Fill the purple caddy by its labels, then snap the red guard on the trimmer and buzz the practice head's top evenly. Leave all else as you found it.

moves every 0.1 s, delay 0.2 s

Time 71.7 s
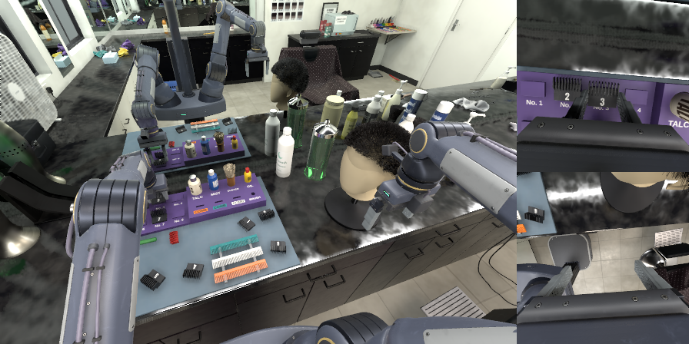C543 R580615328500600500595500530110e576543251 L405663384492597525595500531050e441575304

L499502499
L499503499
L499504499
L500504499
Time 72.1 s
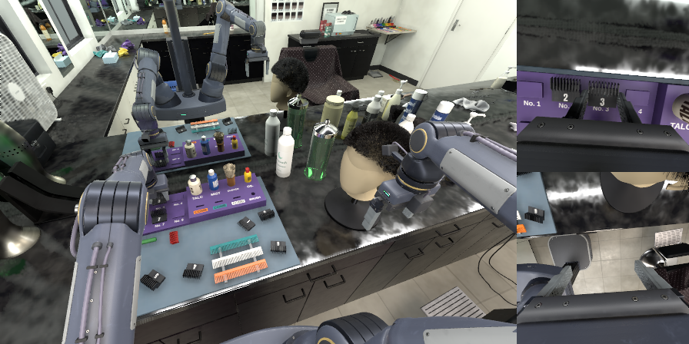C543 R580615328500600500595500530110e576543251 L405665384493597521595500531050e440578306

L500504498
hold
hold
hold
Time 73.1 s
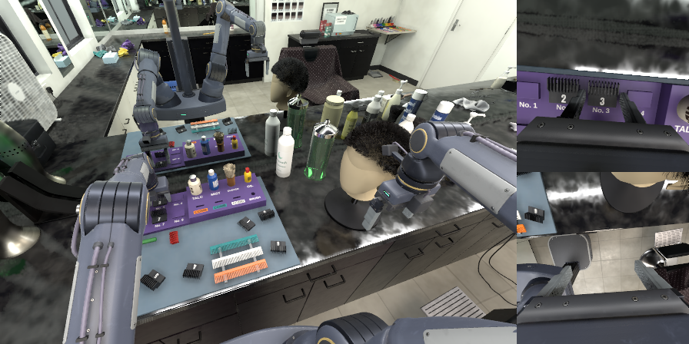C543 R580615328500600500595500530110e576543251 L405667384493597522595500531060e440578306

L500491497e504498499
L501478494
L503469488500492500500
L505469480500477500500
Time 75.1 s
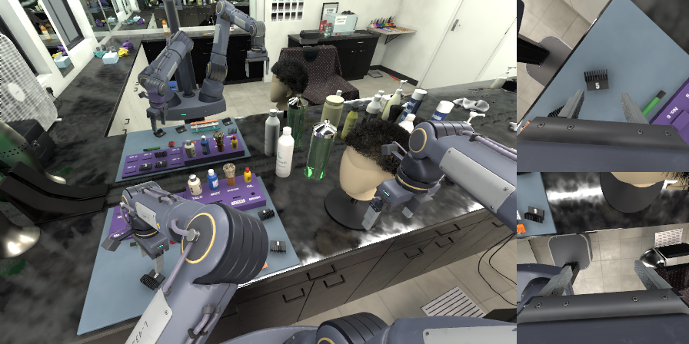C543 R580615328500600500595500530110e575543251 L425657318485597479418500558065e490570286

hold
hold
hold
L498505497500501499500
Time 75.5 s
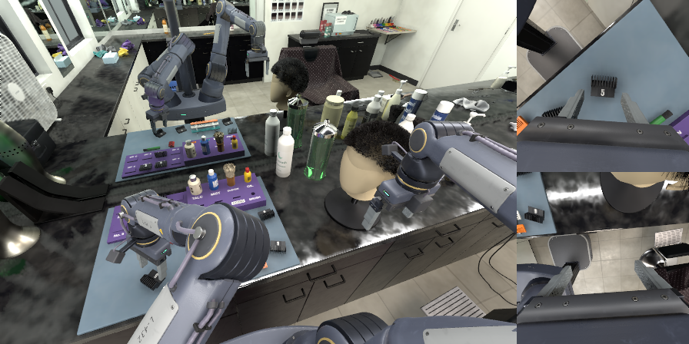C543 R580615328500600500595500530110e576543251 L425661315488597477411500546065e491572287

L497511496
L497514496
L497514496
L497512495e501508506
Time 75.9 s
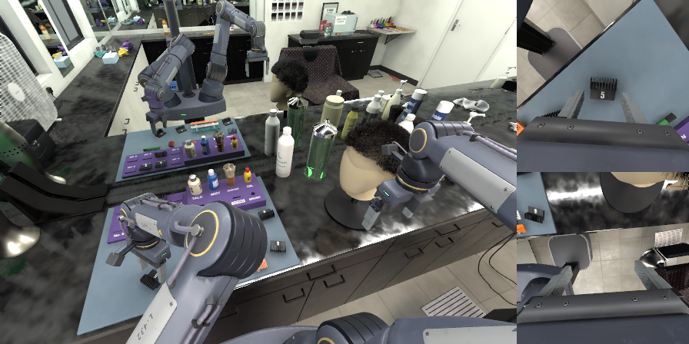C543 R580615328500600500595500530110e576543251 L425664314488597477411500546065e490572288

L498511495e501507505
L499506497
hold
L499500499
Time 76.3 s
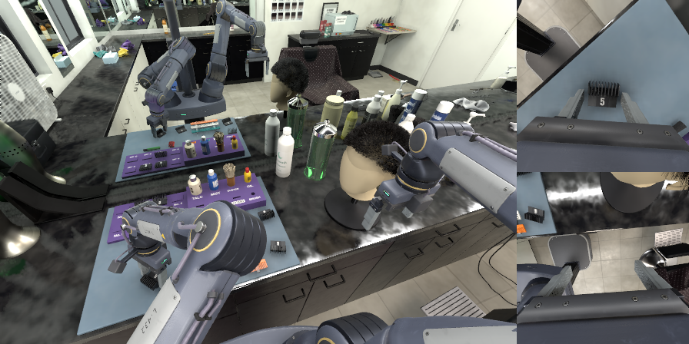C543 R580615328500600500595500530110e576543251 L424670313488597477411500546065e490575291

L499500499500500500481
hold
hold
hold
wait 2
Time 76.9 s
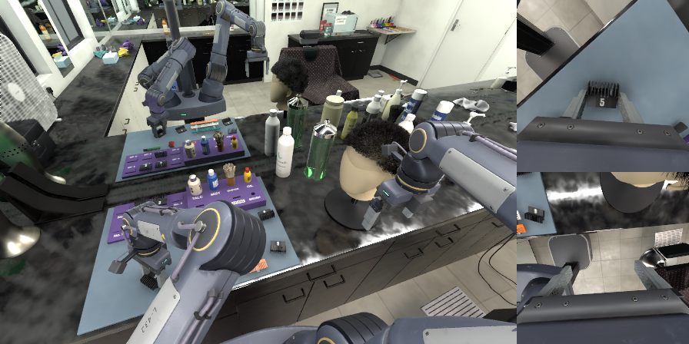C543 R580615328500600500595500530110e576543251 L424670313488597477411500546050e489576291

hold
L500499499500500500495
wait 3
L498488499500505500500
L495477502500512500500
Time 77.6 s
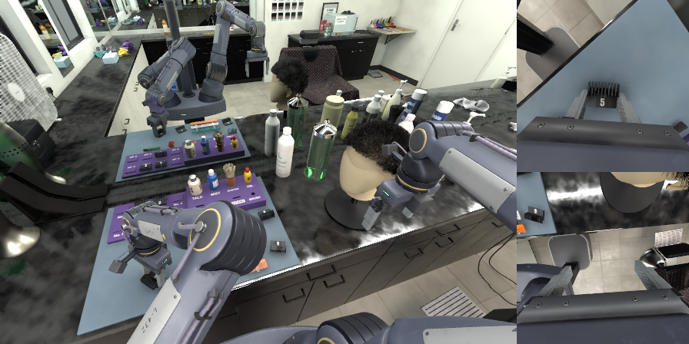C543 R580615328500600500595500530110e576543251 L424670313488597477411500546050e490576291

L487474509500524500500
L478477517500535500500
L472481524500541500500
L468485527500543500500e472482501
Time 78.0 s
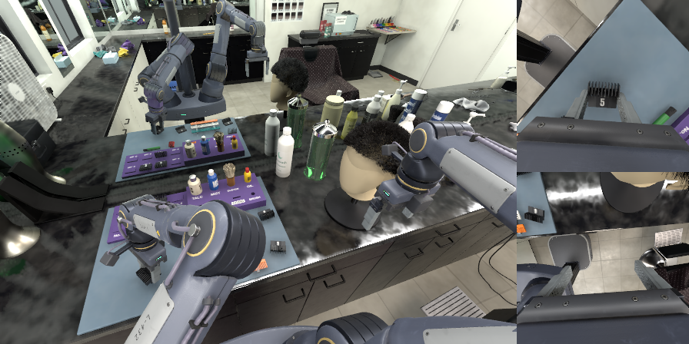C543 R580615328500600500595500530110e575543251 L421662315484597479422500563050e488570288

L465488530500544500500e466483503
L465491531501543500500e460483503
L466494531501542500500
L466495532501544500500
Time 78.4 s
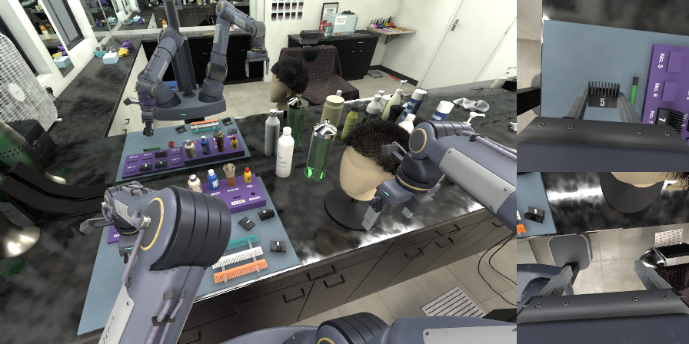C543 R580615328500600500595500530110e575543251 L408655327475597493476501597050e476562287

L467497531501543500500
L468500530500543500500
L470504529500543500500
L473506527501543500500
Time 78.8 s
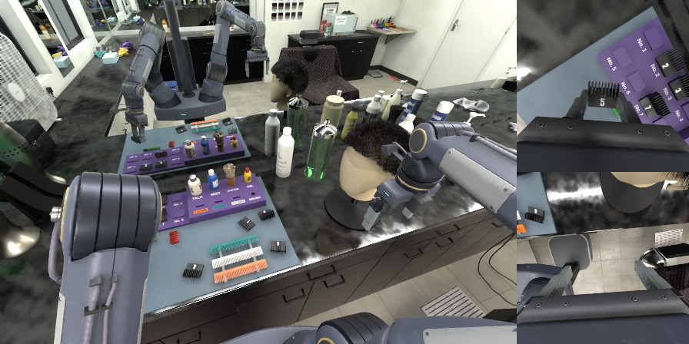C543 R580615328500600500595500530110e576543251 L393653341476597510539500592050e454556288

L478510521501539499500e454510502
L485513514501532499500
L493516508500522500500
L498516503500512500500
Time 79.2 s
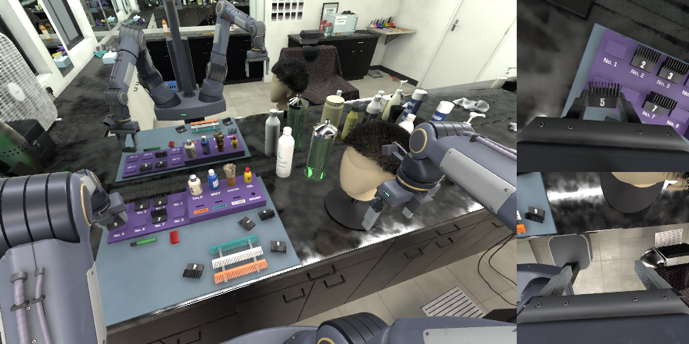C543 R580615328500600500595500530110e576543251 L381656353487597522586500552050e432558289

L501511499500505500500
hold
hold
L500499499
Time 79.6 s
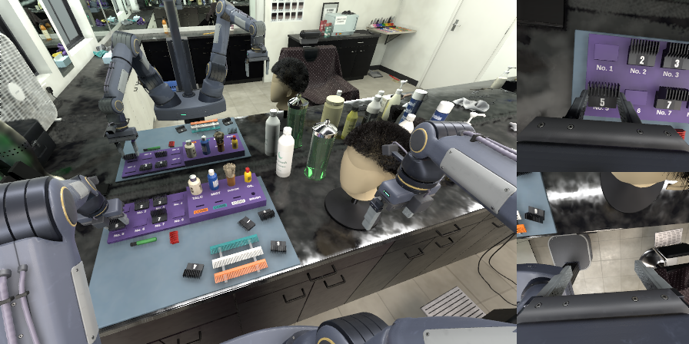C543 R580615328500600500595500530110e576543251 L379663355492597524595500531050e425562290

hold
L499502499501501501500
L499504500
L500504499501501500500
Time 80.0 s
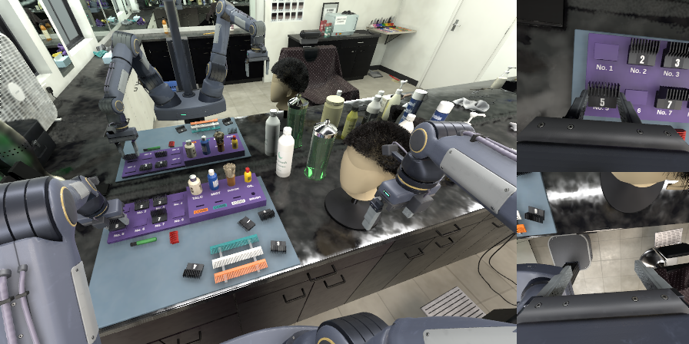C543 R580615328500600500595500530110e576543251 L379663355492597525595500531050e425562290

L501503499
L500503499
L500504499
L500504499
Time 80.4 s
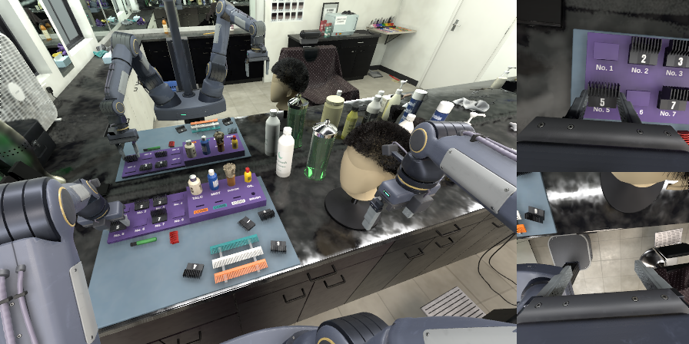C543 R580615328500600500595500530110e576543251 L379665355492596526596500530050e424562290

L500503499
L500502499
hold
hold
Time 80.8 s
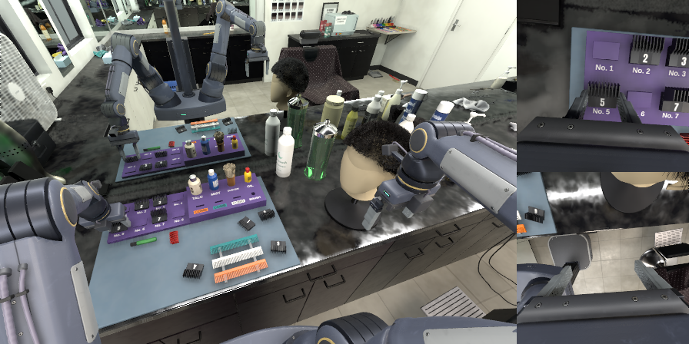C543 R580615328500600500595500530110e576543251 L379666355492596526596500530050e423563291

L500499499500500500510
L500499499500500500505
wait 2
L500492497
L501478493
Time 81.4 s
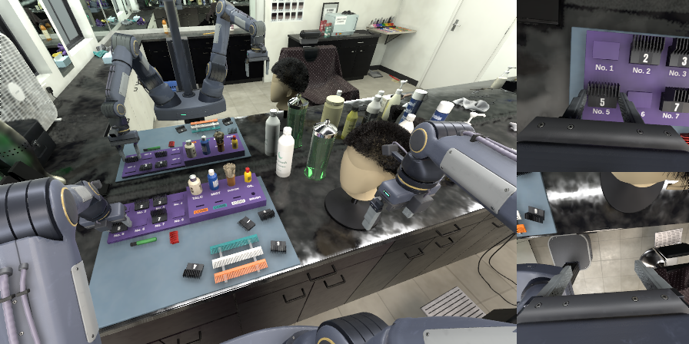C543 R580615328500600500595500530110e576543251 L379666355492596526596500530054e423563291

L507470489500491500500
L515471486500476500500
L523477485500464500510
L531483483500458500500
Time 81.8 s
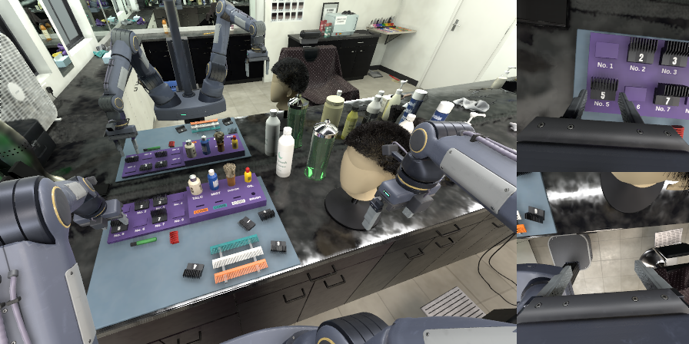C543 R580615328500600500595500530110e576543251 L381659353490596525594500535055e427558287

L538489481499455500500e568500503
L542492480499455500500e570508504
L544495481500455500500
L545498480500455500500
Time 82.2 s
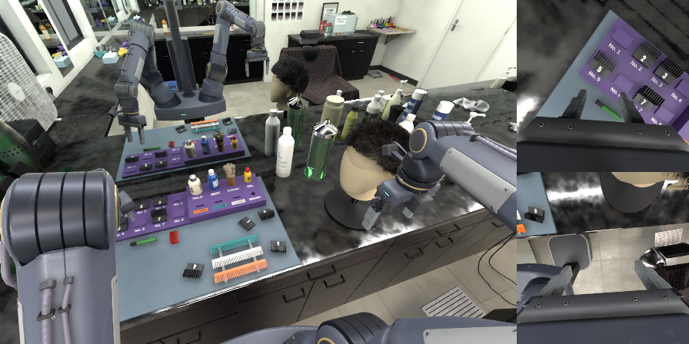C543 R580615328500600500595500530110e576543251 L393651346478596515558500582064e451554286

L546499479500455500500
L546501479500456499500
L547503480500456499500
L546504480500456500500e537523495
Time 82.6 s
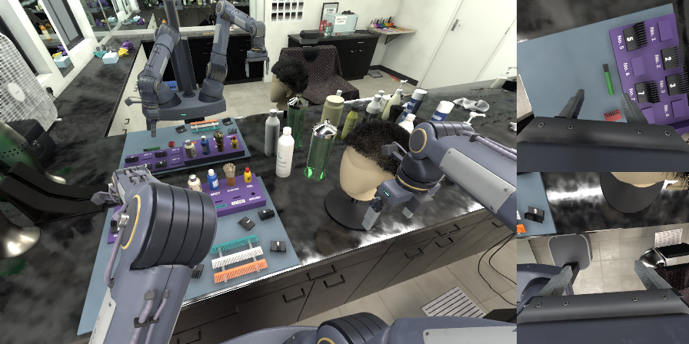C543 R580615328500600500595500530110e576543251 L413650338473596498494500600065e477561286

L546506480500455500500e533523495
L546508481500455499500e527520494
L540510482500457499500e521517495
L535513483500459499500e518516496
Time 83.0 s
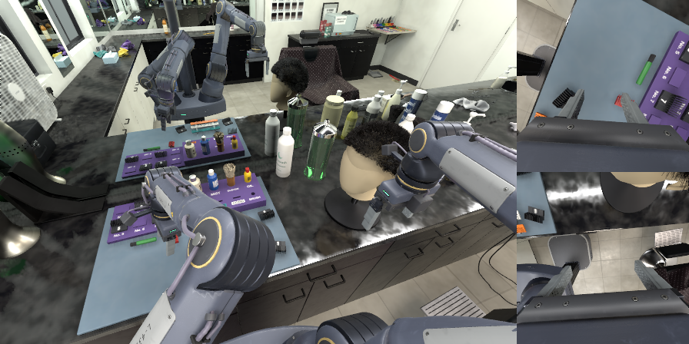C543 R580615328500600500595500530110e575543251 L434652330480596482432499574065e494570283

L526515486500465500500
L515517490500474500500
L506513493500484499500
L502506496500493499500
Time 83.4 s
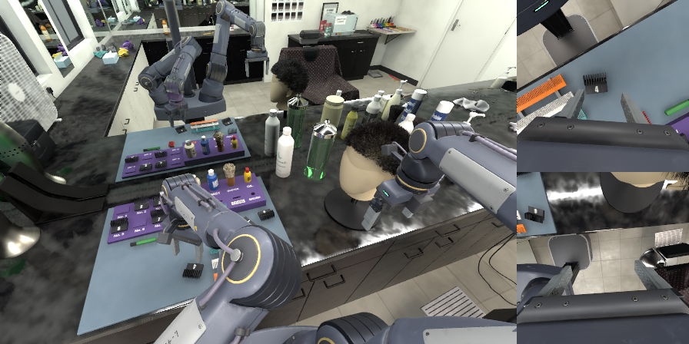C543 R580615328500600500595500530110e575543251 L450657323494596474403500522065e502578281

L500501498
hold
hold
L498505498501500500500
